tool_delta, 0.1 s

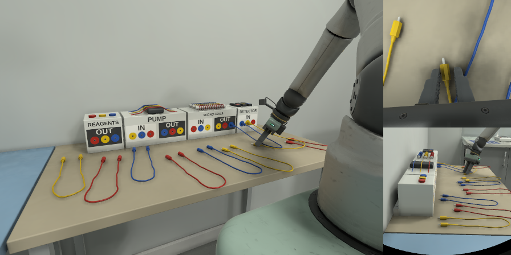R 282 272 805, -43 87 25, 51 0 86, 20. Camera 1072, 0 25 97, 100 -1 0

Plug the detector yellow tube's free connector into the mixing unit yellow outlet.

R499499499503500494500
